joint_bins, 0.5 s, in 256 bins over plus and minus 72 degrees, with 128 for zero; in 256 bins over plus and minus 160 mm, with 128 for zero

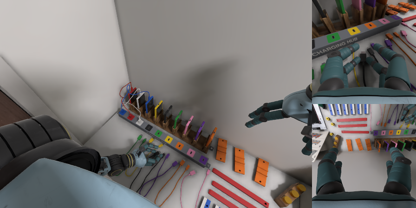R joints 94 36 -80 102 -84 101 157, 453 -110 427, 0 0 -100, 0 100 0, 112, tips 19 -66 131, 19 66 131, -19 66 131, -19 -66 131. L joints -28 37 -28 88 21 17 89, 347 205 32, 79 -43 -43, -48 -88 0, 30, tips 19 28 131, 19 -18 131, -19 -16 131, -19 13 131. Torso joints 878. Base. Camera 115 44 773, 52 36 -78, 57 -82 0

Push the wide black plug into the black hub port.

128 128 128 128 128 128 128 255 128 128 128 128 128 128 128 128 128 128 128 128 157 168 102 156 148 72 131 69 128 128 128 128 128 128 128 128 128 128 128 128 128 128 128 128
